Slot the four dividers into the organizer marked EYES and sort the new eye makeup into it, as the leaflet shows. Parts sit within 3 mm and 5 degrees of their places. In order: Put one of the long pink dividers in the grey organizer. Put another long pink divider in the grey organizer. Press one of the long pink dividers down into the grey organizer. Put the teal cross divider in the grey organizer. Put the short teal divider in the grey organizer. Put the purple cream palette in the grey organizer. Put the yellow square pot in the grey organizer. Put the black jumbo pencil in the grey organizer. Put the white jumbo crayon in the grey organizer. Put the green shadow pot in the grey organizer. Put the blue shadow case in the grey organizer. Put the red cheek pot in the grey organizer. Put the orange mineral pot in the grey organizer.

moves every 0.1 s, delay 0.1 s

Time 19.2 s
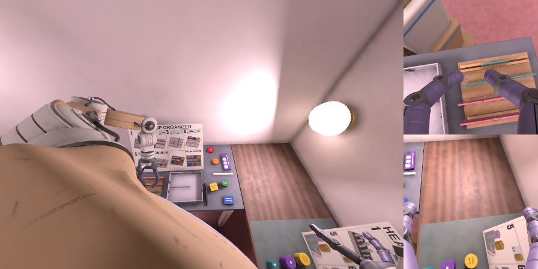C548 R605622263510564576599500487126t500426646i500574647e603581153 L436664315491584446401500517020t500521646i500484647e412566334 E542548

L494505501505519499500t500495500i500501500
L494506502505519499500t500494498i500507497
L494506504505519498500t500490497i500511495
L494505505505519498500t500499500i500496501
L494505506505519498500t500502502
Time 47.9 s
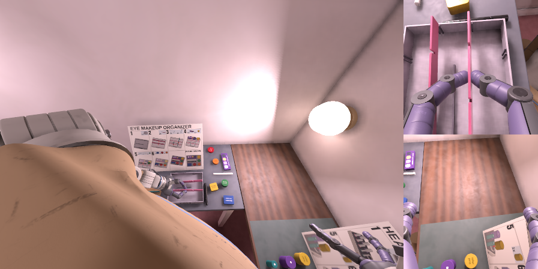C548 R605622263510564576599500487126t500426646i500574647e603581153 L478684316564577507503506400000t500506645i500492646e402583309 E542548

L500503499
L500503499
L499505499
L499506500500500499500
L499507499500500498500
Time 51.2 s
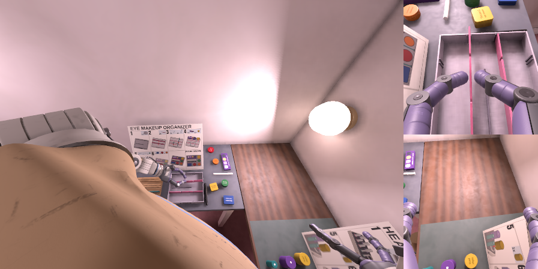C548 R605622263510564576599500487126t500426646i500574647e603581153 L477680330574567501502500400008t500513645i500488645e403581314 E542548

hold
L501505499
L501512499
L501514499
L500513499
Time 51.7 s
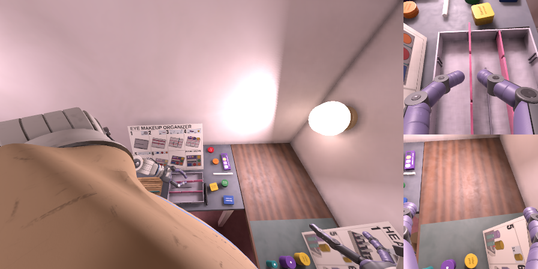C548 R605622263510564576599500487126t500426646i500574647e603581153 L477683330574567501502500400014t500516646i500485646e405583313 E542548

L500511499
L500509499
L500504499
hold
hold
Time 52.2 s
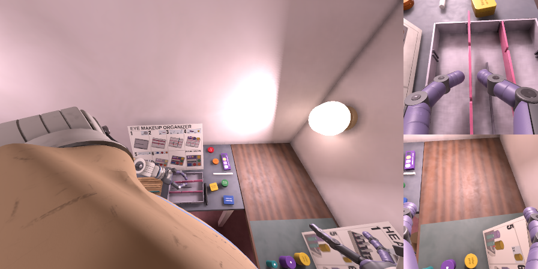C548 R605622263510564576599500487126t500426646i500574647e603581153 L477688330574567501502500400014t500516646i500485647e408588312 E542548

Lt500495500i500505500
hold
Lt500495500i500505500
Lt500495500i500505500
Lt500495500i500505500
Lt500495500i500505500
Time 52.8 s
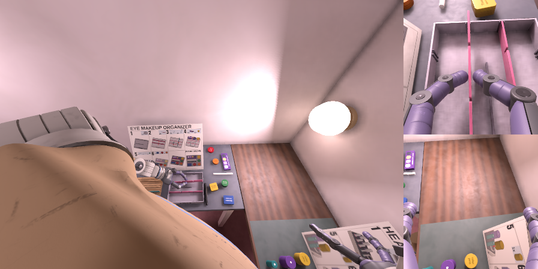C548 R605622263510564576599500487126t500426646i500574647e603581153 L477688330574567501502500400003t500510646i500490647e408588312 E542548

L500498499500499501500t500499499i500503498
L500495499499499503500t500495497i500510495
L500493500499499505500t500490495i500516492
L499493501500500505500t500488494i500517491
L499495500500500504500
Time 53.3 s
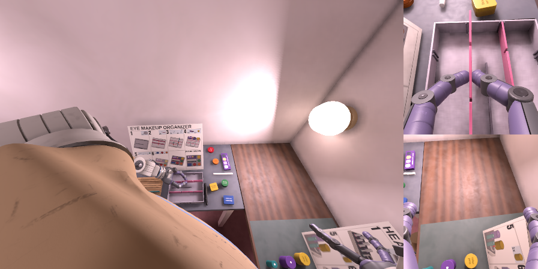C548 R605622263510564576599500487126t500426646i500574647e603581153 L477686330571570502503499400000t500507646i500493646e407585313 E542548

Le500495506
L500498499i500516492
hold
hold
L499498499501500500500
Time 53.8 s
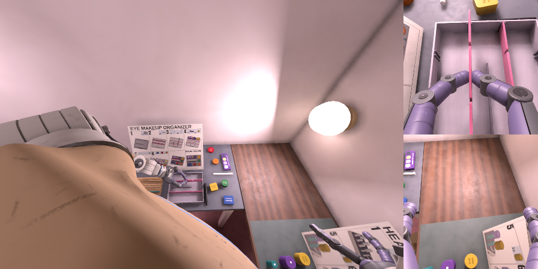C548 R605622263510564576599500487126t500426646i500574647e603581153 L477686330569572502503499400000t500507645i500493646e407584315 E542548

L499499500502499500500
L499500500502499500500
L499502499
L499503499
L500504499
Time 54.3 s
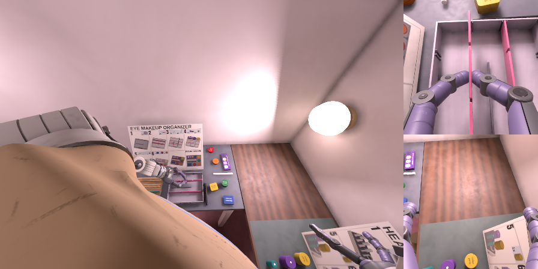C548 R605622263510564576599500487126t500426646i500574647e603581153 L477686330569572504504501400000t500507645i500493646e406584314 E542548

L500505499500500501500
L500505500500500502500
L500505500500500503500
L501504499500500503500
L501503499500500503500
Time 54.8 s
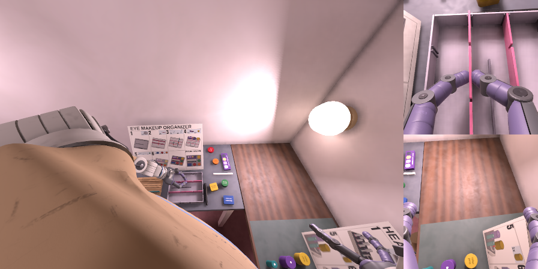C548 R605622263510564576599500487126t500426646i500574647e603581153 L477689330567574504504501400000t500507645i500493646e408586314 E542548

L501502499
L500501499500500501500
hold
hold
Lt500492496i500512494
Lt500497499i500504498
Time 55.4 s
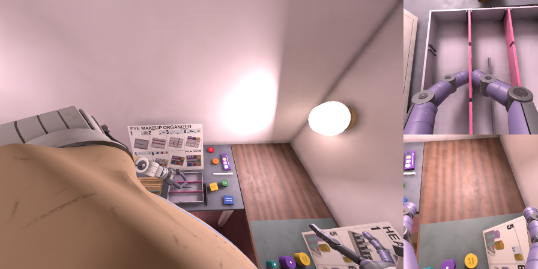C548 R605622263510564576599500487126t500426646i500574647e603581153 L477691330565576503504501400000t500507645i500493646e409587314 E542548

Lt500501500i500499500
Lt500503500i500497500
Lt500505500i500496500
Lt500511500i500490500
Lt500509500i500492500
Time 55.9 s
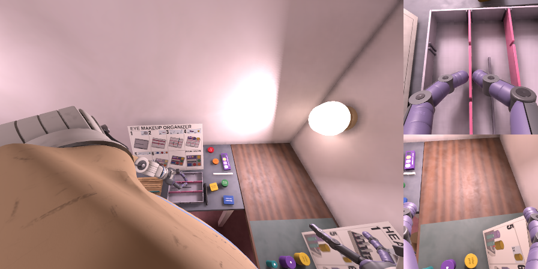C548 R605622263510564576599500487126t500426646i500574647e603581153 L477691330565576503504501400008t500513646i500488646e409587314 E542548

hold
Lt500501500
hold
L500497500
L500489500
L497480499t500497500i500504500
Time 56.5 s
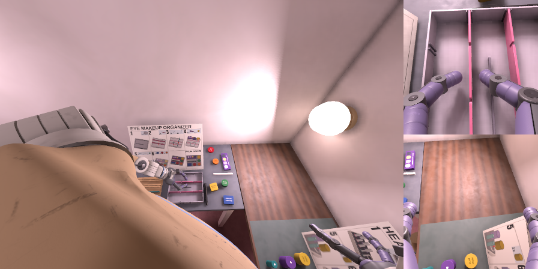C548 R605622263510564576599500487126t500426646i500574647e603581153 L478691330565576503504501400020t500518646i500482646e409587314 E542548

L485475495500500501500i500504499
L472474492500500501500i500503500
L458479488500500502500t500497499i500505499
L449486486500501502500t500501501i500499501
L444491485500501503500t500496499i500505498
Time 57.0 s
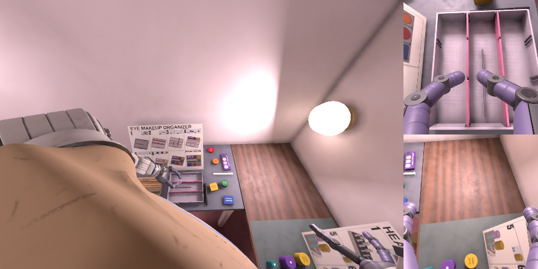C548 R605622263510564576599500487126t500426646i500574647e603581153 L467680328563578504504501400013t500515645i500486646e399574316 E542548

L443494485500500503500t500501501i500498501
L443497485499500503500i500499501
L444501485499501503500t500502501
L447503486500501503500
L451504486
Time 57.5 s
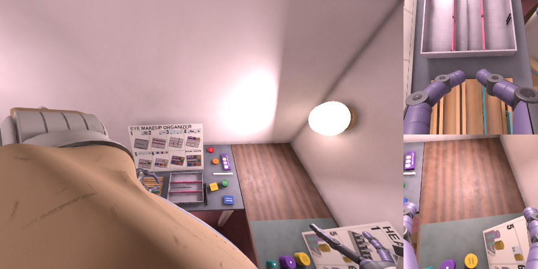C548 R605622263510564576599500487126t500426646i500574647e604581153 L439678321559581502503500400012t500515646i500486647e392564315 E542548

L464503490500500502500
L475502493
L487500496
hold
L500499499
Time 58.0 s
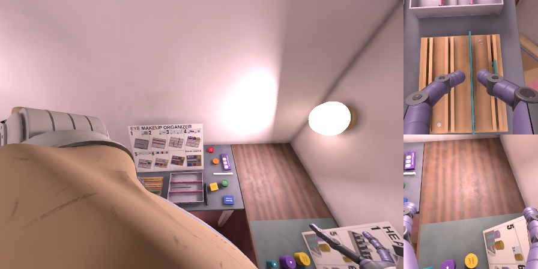C548 R605622263510564576599500487126t500426646i500574647e604581153 L422680317556583501503500400013t500515646i500486647e390564311 E542548

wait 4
L501499499
hold
hold
hold
L500506499
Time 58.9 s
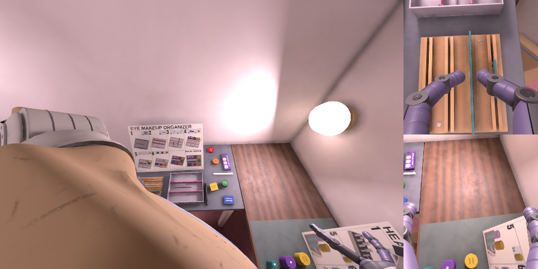C548 R605622263510564576599500487126t500426646i500574647e604581153 L422680316556583502503500400013t500515646i500486647e390564311 E542548

L499514498
L499518498
L499518498
L500515499
L500511499
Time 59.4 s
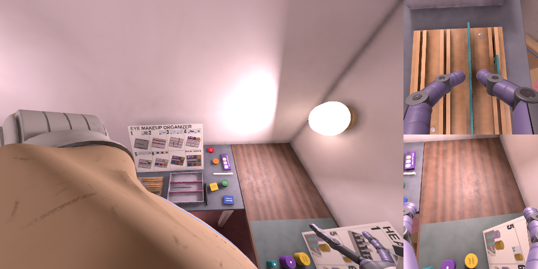C548 R605622263510564576599500487126t500426646i500574647e604581153 L421687316557582501503500400013t500515646i500486647e392572307 E542548

hold
hold
L500499499
Lt500494500i500505500
hold
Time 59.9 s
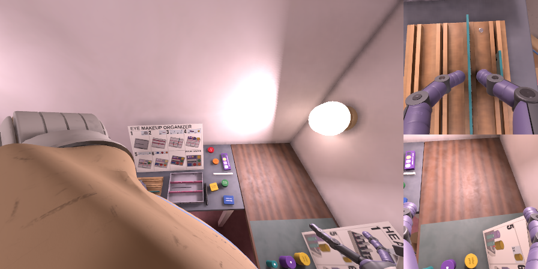C548 R605622263510564576599500487126t500426646i500574647e604581153 L421690316556583502503500400013t500515646i500486647e394575305 E542548

Lt500494500i500506500
Lt500494500i500506500
L500497499t500498499i500503499
L499489499t500496498i500508496
L501481499500499500500t500492495i500515492
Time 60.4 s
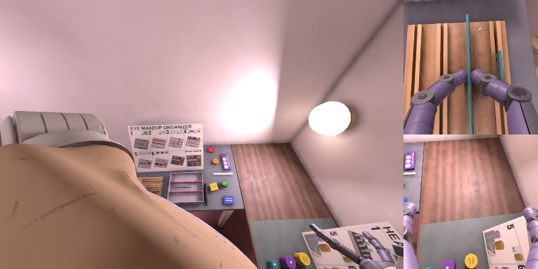C548 R605622263510564576599500487126t500426646i500574647e604581153 L421689316556583501503500400001t500508646i500490648e393574306 E542548

L507477500500496500500t500489494i500517491
L514478500500491500500e494480510
L522484501500486500500
L527490501501482500500
L530494501501480499500
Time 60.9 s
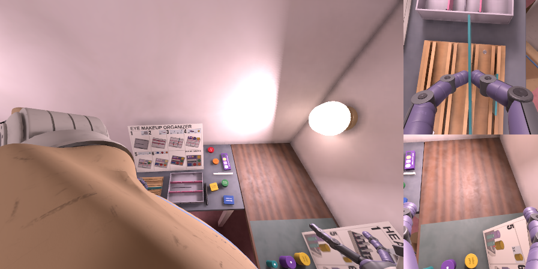C548 R605622263510564576599500487126t500426646i500574647e604581153 L428680317555583510517500402000t500506645i500492646e390565310 E542548

L531495501500479499500
L531495501500479500500
L531495501500480500500
L531495501501480500500
L532495501501479500500
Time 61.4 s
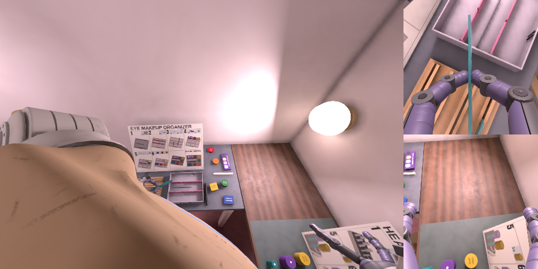C548 R605622263510564576599500487126t500426646i500574647e604581153 L444678318548583529552500414000t500506645i500492646e389568305 E542548

L531496501500480500500
L531497501500480499500
L531498502500480499500e514529476
L531499502501480500500e519533474
L531500502501480500500
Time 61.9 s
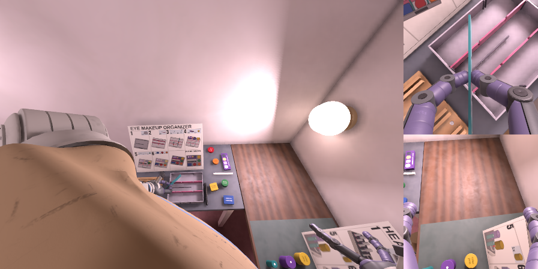C548 R605622263510564576599500487126t500426646i500574647e604581154 L459677320535583544579500439000t500506645i500492646e393580294 E542548

L531501502500479500500
L531501502500479500500
L531502502500480500500
L532502502501480500500
L531502502501480501500
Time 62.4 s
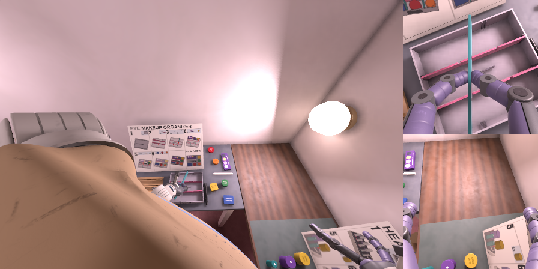C548 R605622263510564576599500487126t500426646i500574647e603581154 L477678322515583554597500474000t500506645i500492646e414601276 E542548

L529502502500480501500
L526502502500483500500
L520501502500487500500
L512500501500491501500e530506499
L505499501500495500500
